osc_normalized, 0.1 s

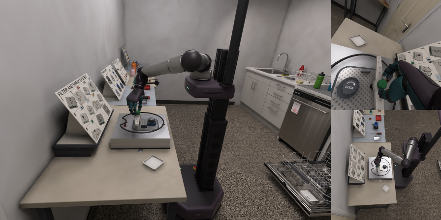R 472 164 159, -1 -6 -100, 47 88 -6, 38, tips 15 20 124, 24 73 126, 7 74 125, -10 40 66, -22 40 59. Base. Camera 415 1124 589, -11 -91 -40, -99 9 6

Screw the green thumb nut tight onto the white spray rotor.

[-0.001, 0.003, -0.007, 0.001, -0.006, 0.044, 0.20, 0.000, 0.000, 0.000, 0.000, 0.000, 0.000, 0.000, 0.000, 0.000, 0.000, 0.000, 0.000, 0.000, 0.000, 0.000, 0.000, 0.000, 0.000]
